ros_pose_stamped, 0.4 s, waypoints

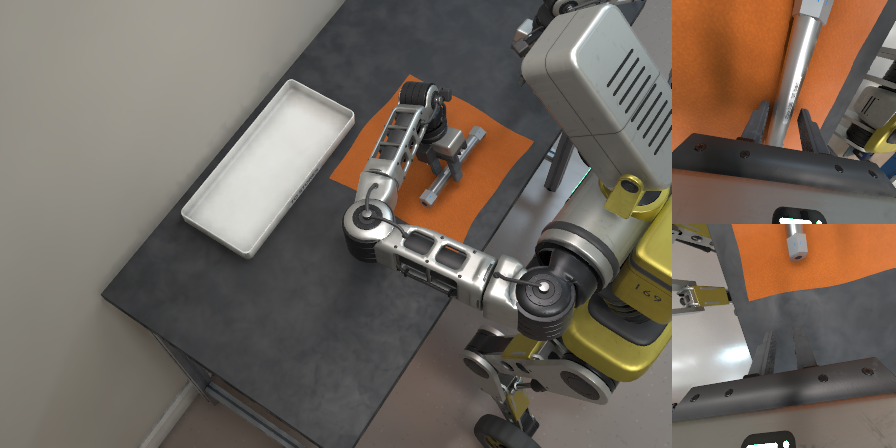R 335 -240 85, -2 26 -96, 100 6 0, 24. L 369 -8 24, -34 -2 -94, -94 -5 34, 40. Base. Camera -36 708 1481, 31 -30 -90, -78 -62 -6
right_pose: {position: {x: 0.3350, y: -0.2401, z: 0.0853}, orientation: {x: -0.680, y: -0.721, z: -0.091, w: 0.097}}
right_gripper: {position: 0.0240}
left_pose: {position: {x: 0.3692, y: -0.0078, z: 0.0243}, orientation: {x: 0.715, y: -0.677, z: -0.118, w: 0.128}}
left_gripper: {position: 0.0400}
base: {forward: 0.0000, left: 0.0000, turn_left: 0.000}

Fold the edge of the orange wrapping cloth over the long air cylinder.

right_pose: {position: {x: 0.3338, y: -0.2371, z: 0.0842}, orientation: {x: -0.680, y: -0.721, z: -0.091, w: 0.097}}
left_pose: {position: {x: 0.3771, y: -0.0041, z: 0.0534}, orientation: {x: 0.716, y: -0.678, z: -0.110, w: 0.124}}
left_gripper: {position: 0.0490}
